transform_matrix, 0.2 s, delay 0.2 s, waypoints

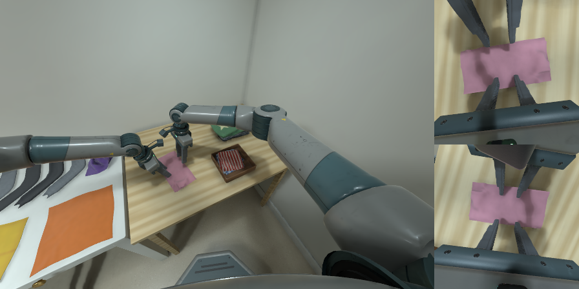R 619 123 62, -9 15 -98, 86 51 0, 42. L 568 206 22, 15 -24 -96, -86 -51 0, 40. Base. Camera 136 -7 660, 68 -8 -73, -11 -99 0
right matrix: -0.505 0.859 -0.092 0.619 0.845 0.513 0.152 0.123 0.177 -0.001 -0.984 0.062; gripper: 0.042
left matrix: 0.494 -0.857 0.147 0.568 -0.824 -0.515 -0.237 0.206 0.279 -0.004 -0.960 0.022; gripper: 0.040
base: 0.000 0.000 0.000

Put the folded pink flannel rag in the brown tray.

right matrix: -0.496 0.864 -0.089 0.619 0.851 0.504 0.149 0.122 0.174 -0.002 -0.985 0.062
left matrix: 0.491 -0.859 0.143 0.569 -0.826 -0.512 -0.235 0.204 0.275 -0.003 -0.961 0.019
